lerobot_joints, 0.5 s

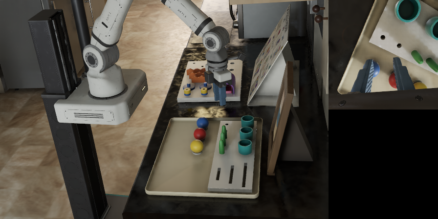R joints 19 28 102 0 50 -55, 558 -168 124, 0 0 -100, 59 -81 -1, 30. Torso joints 563. Base. Camera 871 -1664 939, -29 83 -48, 96 27 -11
{"j1.pos": 18.8, "j2.pos": 27.7, "j3.pos": 102.4, "j4.pos": 0.3, "j5.pos": 50.2, "j6.pos": -55.3, "grip.pos": 28, "t1.pos": 563.5, "forward.pos": 0.0, "left.pos": 0.0, "turn_left.pos": 0.0}

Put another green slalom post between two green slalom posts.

{"j1.pos": 25.2, "j2.pos": 35.6, "j3.pos": 93.4, "j4.pos": -0.1, "j5.pos": 51.0, "j6.pos": -65.1, "grip.pos": 28, "t1.pos": 563.5, "forward.pos": 0.0, "left.pos": 0.0, "turn_left.pos": 0.0}
